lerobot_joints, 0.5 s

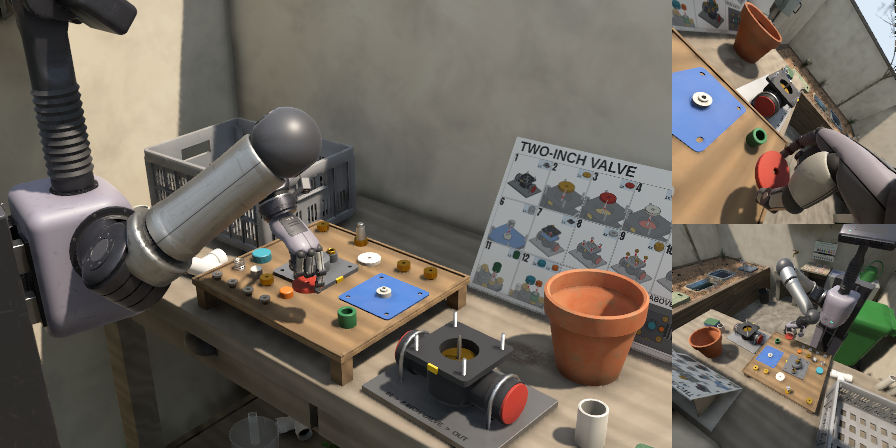R joints 134 28 54 126 107 97 -16, 369 -116 131, 0 0 -100, 10 -100 0, 30, tips 13 10 105, 13 68 105, 5 37 52, -8 36 47. Torso joints 776. Base. Camera -179 -1133 768, 47 78 -42, 85 -53 -4
{"j1.pos": 134.3, "j2.pos": 28.3, "j3.pos": 54.1, "j4.pos": 125.9, "j5.pos": 107.2, "j6.pos": 96.8, "j7.pos": -15.5, "grip.pos": 38, "thumb_x.pos": 12.8, "thumb_y.pos": 9.7, "thumb_z.pos": 104.6, "index_x.pos": 12.8, "index_y.pos": 67.8, "index_z.pos": 105.4, "middle_x.pos": 5.4, "middle_y.pos": 37.4, "middle_z.pos": 52.4, "ring_x.pos": -8.4, "ring_y.pos": 35.7, "ring_z.pos": 47.0, "t1.pos": 776.2, "forward.pos": 0.0, "left.pos": 0.0, "turn_left.pos": 0.0}

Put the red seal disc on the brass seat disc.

{"j1.pos": 141.0, "j2.pos": 50.1, "j3.pos": 43.4, "j4.pos": 124.9, "j5.pos": 86.8, "j6.pos": 97.4, "j7.pos": -44.9, "grip.pos": 19, "thumb_x.pos": 13.7, "thumb_y.pos": 21.6, "thumb_z.pos": 103.4, "index_x.pos": 13.7, "index_y.pos": 55.9, "index_z.pos": 104.2, "middle_x.pos": 5.4, "middle_y.pos": 37.4, "middle_z.pos": 52.3, "ring_x.pos": -8.3, "ring_y.pos": 35.7, "ring_z.pos": 46.9, "t1.pos": 776.9, "forward.pos": -0.1, "left.pos": -0.2, "turn_left.pos": 0.0}
